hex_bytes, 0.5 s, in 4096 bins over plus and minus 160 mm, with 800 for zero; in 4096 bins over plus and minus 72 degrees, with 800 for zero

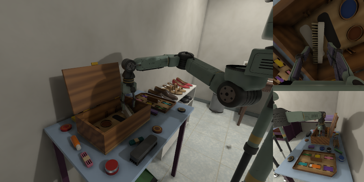R -39 368 708, 0 100 0, -92 0 -39, 54. Base. Camera 456, 1 36 93, 100 -3 0

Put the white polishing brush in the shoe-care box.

7FC7FF9607F98028078C5800800800
